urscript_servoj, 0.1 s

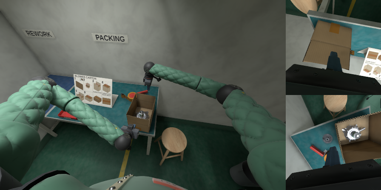R joints 68 23 -80 89 69 -91 -15, 810 13 262, 0 0 -100, -98 18 0, 0. L joints 74 38 -131 138 -8 -87 114, 492 100 181, 75 -14 -64, 18 98 0, 0. Torso joints 916. Base. Head 5 46. Camera 146 9 876, 69 6 -72, 8 -100 0
servoj([1.1913, 0.4045, -1.3933, 1.5570, 1.2129, -1.5830, -0.2672]) # right
rq_move(255) # right
servoj([1.2901, 0.6689, -2.2872, 2.4054, -0.1361, -1.5184, 1.9909]) # left
rq_move(255) # left
set_torso([0.916])
set_base([0.000, 0.000, 0.0000])
set_head([0.0819, 0.7988])

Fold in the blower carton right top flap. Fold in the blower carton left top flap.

servoj([1.1607, 0.4000, -1.4129, 1.5374, 1.1856, -1.5483, -0.2830]) # right
servoj([1.2594, 0.6897, -2.2189, 2.3800, -0.1167, -1.4879, 1.9416]) # left
set_base([0.000, 0.000, -0.0002])
